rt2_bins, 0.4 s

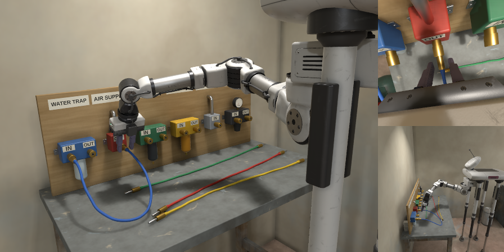R 835 216 157, 37 -1 -93, -1 -100 1, 34. Base. Camera -156 637 488, 79 -56 -24, -59 -81 -4

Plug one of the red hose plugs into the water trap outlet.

0 119 128 138 128 128 130 175 128 128 128
